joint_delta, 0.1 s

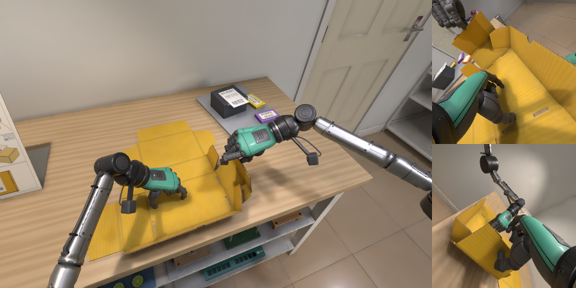R joints 65 53 -62 87 129 -59 -88, 530 -122 133, 26 43 -86, -16 90 40, 29, tips 16 16 107, 16 77 107, 6 44 74, -10 40 66, -21 39 59. L joints 53 19 -40 70 74 -82 -62, 543 63 17, 1 0 -100, 0 100 0, 45, tips 15 -4 125, 15 -86 125, 6 -44 73, -10 -40 65, -22 -40 59. Torso joints 283. Base. Camera 183 72 614, 64 -27 -72, -35 -94 3

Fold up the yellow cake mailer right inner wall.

R513477489506483518528499t500500500i500501500m500500500r500500500l500500500 L501494488483487503498502t500499500i500496501m500500500r500500500l500500500 B500500500
